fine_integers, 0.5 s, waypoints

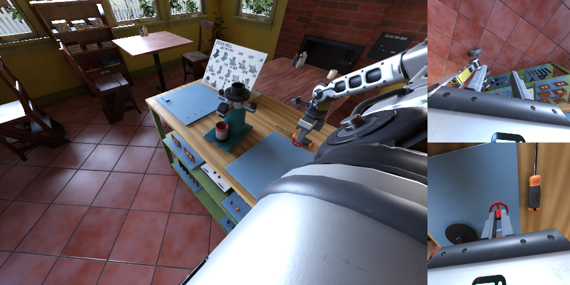R 196 -626 880, 0 0 -100, 3 -100 0, 12. L 359 240 1003, 0 0 -100, 87 -50 -1, 52. Base. Head -42 47. Camera 99 -53 1343, 51 -46 -73, -67 -74 0
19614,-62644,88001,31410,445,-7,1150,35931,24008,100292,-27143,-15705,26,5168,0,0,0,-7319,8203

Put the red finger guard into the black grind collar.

33401,-58769,101396,31370,1783,59,664,35944,23997,100311,-27147,-15706,28,5168,4,0,0,-7313,8202
